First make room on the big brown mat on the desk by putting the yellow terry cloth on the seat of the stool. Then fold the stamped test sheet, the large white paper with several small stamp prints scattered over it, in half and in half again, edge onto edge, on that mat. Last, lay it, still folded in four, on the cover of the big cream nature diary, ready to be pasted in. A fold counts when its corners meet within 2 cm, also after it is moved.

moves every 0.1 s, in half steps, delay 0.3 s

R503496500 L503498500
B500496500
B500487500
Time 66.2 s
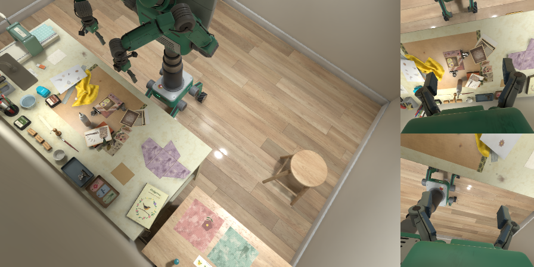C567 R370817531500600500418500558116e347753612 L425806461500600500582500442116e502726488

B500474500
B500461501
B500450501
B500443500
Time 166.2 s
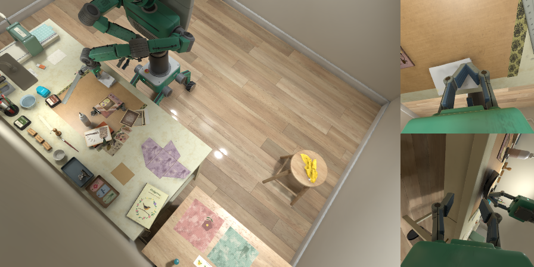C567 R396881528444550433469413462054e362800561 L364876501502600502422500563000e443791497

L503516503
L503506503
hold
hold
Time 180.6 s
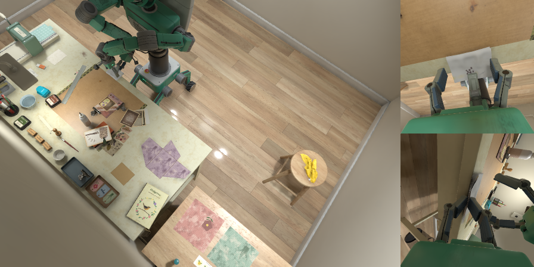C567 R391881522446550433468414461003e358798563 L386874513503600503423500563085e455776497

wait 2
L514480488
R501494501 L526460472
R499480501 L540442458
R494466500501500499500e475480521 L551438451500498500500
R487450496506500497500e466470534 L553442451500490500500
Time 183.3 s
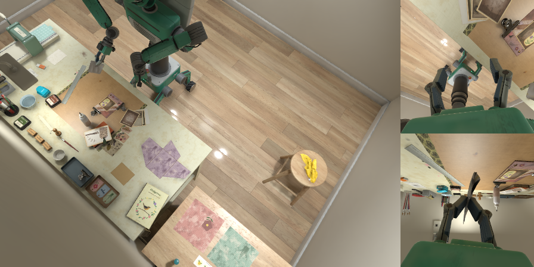C567 R367849510450561439574494433003e350765595 L443839470499600500404499473085e519756497

R500496503547440558500e540480501
R500498503549442559500
R499498501547442558500e544482497
R501496501543446554500
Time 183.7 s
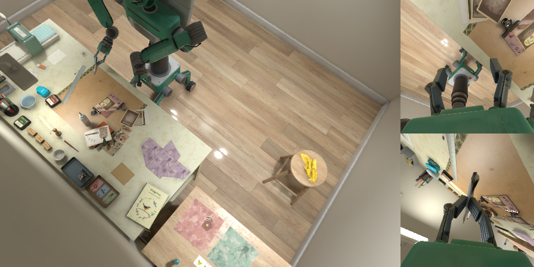C567 R367849510450561439585548479003e359759596 L443839470500600500404500473085e518756497

R500496503537454545500e534488499
R499498504527466533500
R500498503518478522500
R500498503509490511500
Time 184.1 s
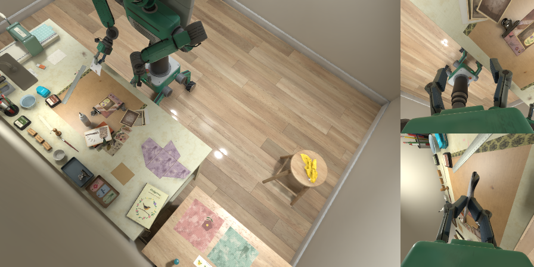C567 R367849510450561439556577532003e369755596 L443839470500600500404500473085e518756497

hold
hold
hold
hold
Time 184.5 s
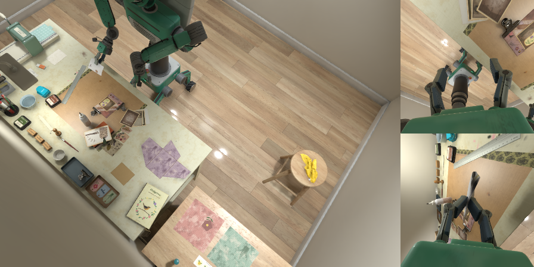C567 R367849510450562439539579547003e373753597 L443839470500600500404500473085e518756497

R500496503500498500500
hold
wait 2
B501501501
B503505504
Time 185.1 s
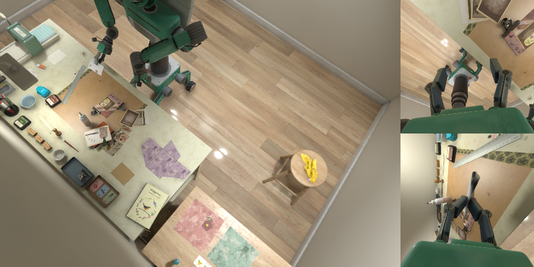C567 R367849510450562439539579548003e373753597 L443839470500600500404500473085e518756497

B506511509
L501498499 B510517513
B514523517
B517529522
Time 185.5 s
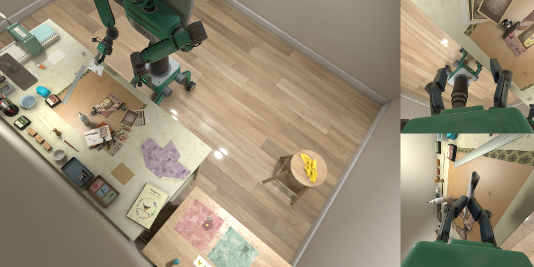C567 R368849508451562438539579548003e373753596 L444839469500600500404500472085e519756497

B519533526
B521538530
B524542533
B527546536
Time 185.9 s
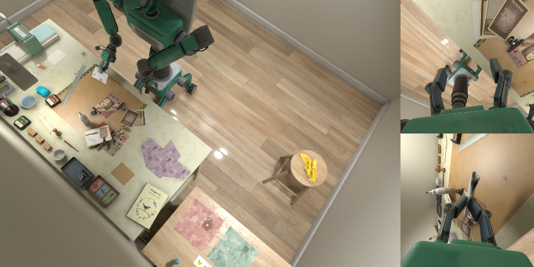C567 R378849491455562435536579550003e378753581 L456839456500600500406500467085e528756490

B528550539
B530554542
B532557544
B533559546
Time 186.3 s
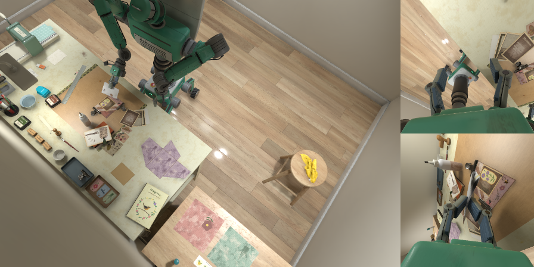C567 R398849464462562431530579554003e388753554 L479839437500600500410500457085e547756478

B533561547
B534562548
B534563549
B535563549
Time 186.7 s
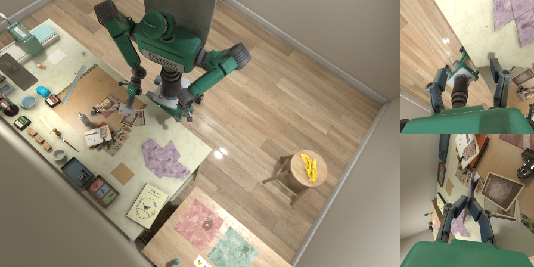C567 R428849430471562427523579557003e406753519 L513839415500600500416500445085e573756466

B535562548
B534561547
B533560547
B532558545
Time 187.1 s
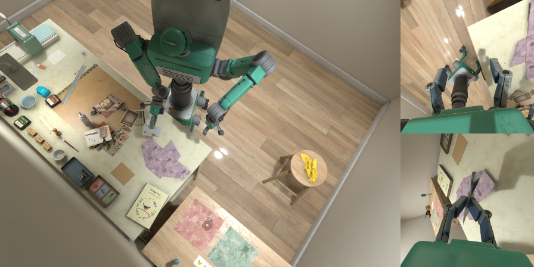C567 R467849399483562423514579560003e430753484 L552839397500600500426500433085e604756456

B530555543
B529552541
B527549538
B525545535
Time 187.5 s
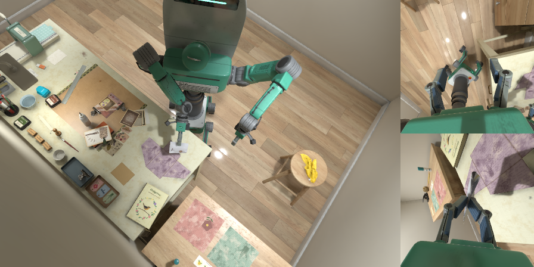C567 R507849376493562422505579561003e459753454 L592839385499600500436500423085e635756451

B523540532
B521535528
B518531524
B515526520
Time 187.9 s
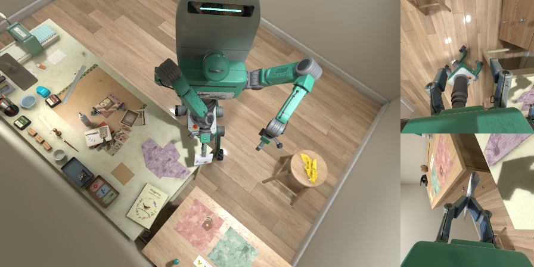C567 R541849361502562421498579562003e485753433 L625839380499600500445500417085e660756451

B512520516
B508514511
B505508507
hold
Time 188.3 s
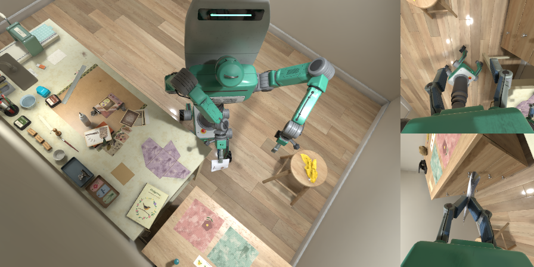C567 R563849354508562422494579561003e503753421 L645839379499600500451500413085e677756451

hold
L496496502
hold
hold
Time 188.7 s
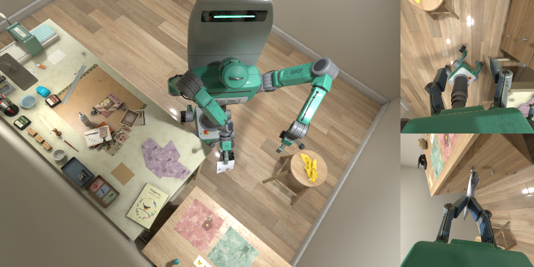C567 R568849352509562422493579561003e509753417 L649839379500600500452500412085e681756452

R496498500 L502498502
R472496497500504500500
R442496489498510500500
R414496484498516500500e460496497
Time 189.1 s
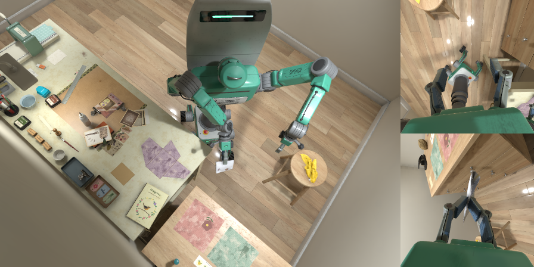C567 R568849352510562422493579561003e509753417 L649839379500600500452500412085e682756452

R396496480498520500500e448496495
R388496476496520500500e446496497
R388496476496520502500e448498499
R390496476496520502500e450502501
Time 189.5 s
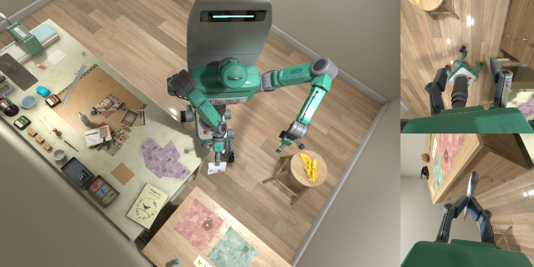C567 R554849349503561421498579561003e503752417 L649839379500600500452500412085e682756452

R391496474498522502500e450504499
R393498468498522502500e452506495
R395500462496520500500e456510491
R399502456496518500500e458514485
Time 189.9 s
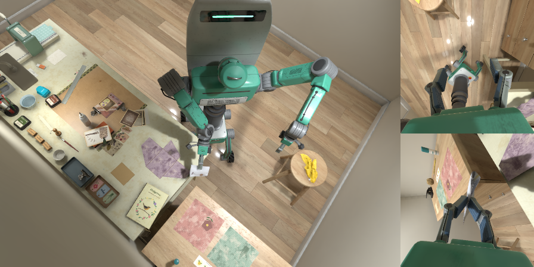C567 R529849344491559420507581558003e490752418 L649839379500600500452500412085e682756452

R401504452496518502500e460520481
R405508446496514502500e462524477
R411508440496512502500e463528473
R415510434498512502500e469530469
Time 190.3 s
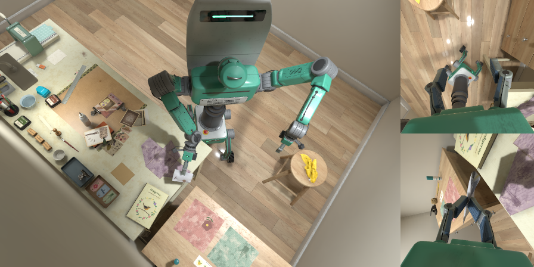C567 R507849335479557421515582555003e479753416 L649839379500600500452500412085e682756452

R419512432498512500500e475534466
R421514429496512500500e479536464
R423512429496510502500e483538460
R425512427496510502500e487540460
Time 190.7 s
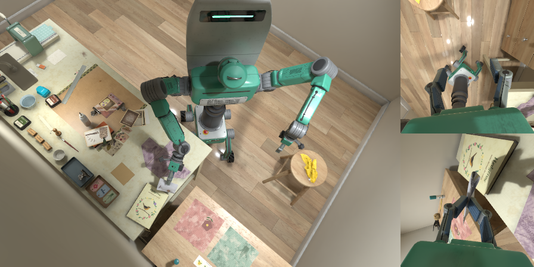C567 R487852320470556423519583552003e471759411 L649839379500600500452500412085e682756452

R427510429496510500500e491542460
R437510441496510500500e493538466
R453506455498506500500e497530472
R476500476498504500500e500518482
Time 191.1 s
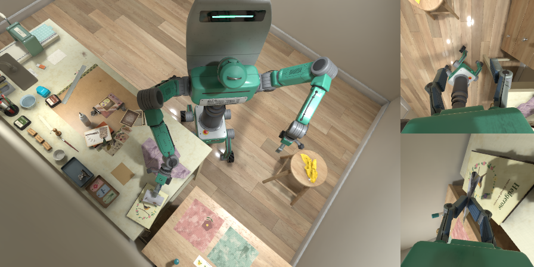C567 R470856304463554424523584549003e467767404 L649839379500600500452500412085e682756452

R494496494
hold
hold
hold
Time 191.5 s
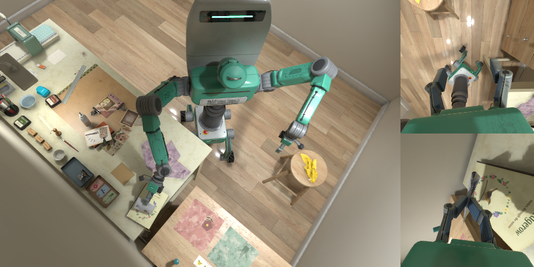C567 R461858296460553425525585547003e465773398 L649839379500600500452500412085e682756452

hold
R498508492
R494522484
R494534482
R496538486
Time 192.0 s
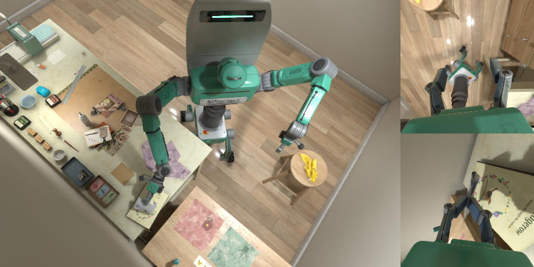C567 R461858296460553425525585546003e465773398 L649839379500600500452500412085e682756452

R502534500
R508528512e494520488
R508524518e494518490
R506522514500500500510e498514492
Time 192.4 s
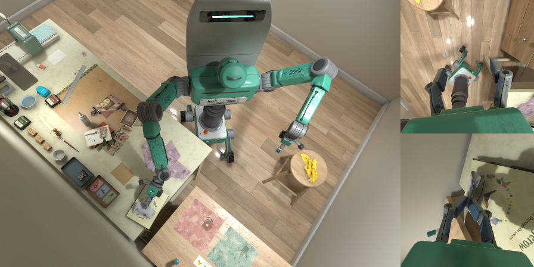C567 R460866292460553425525585547003e466778393 L649839379500600500452500412085e682756452

R504516510500500500505e500512492
R504508508500500500508
R502500508
R502494506
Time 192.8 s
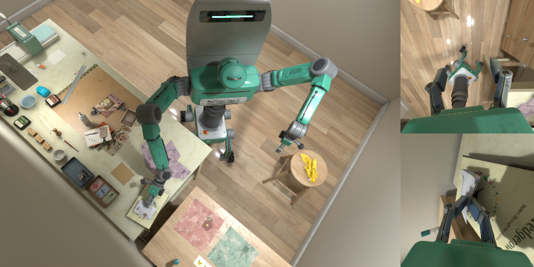C567 R462872295460553425525585546003e465782392 L649839379500600500452500412085e682756452

hold
R502494504500500500503
hold
R500496502
